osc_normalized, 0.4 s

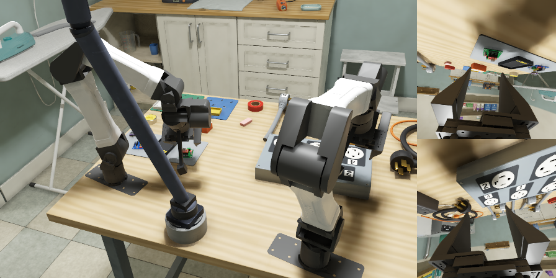R 315 -301 125, 60 5 -80, -8 100 1, 75. L 232 159 64, 66 31 -68, -41 91 2, 61. Camera -502 -434 697, 69 48 -55, 53 -85 -7

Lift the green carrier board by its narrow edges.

[0.000, 0.000, 0.000, 0.000, 0.000, 0.000, -1.00, 0.018, 0.013, -0.094, -0.036, -0.049, 0.025, -0.63]
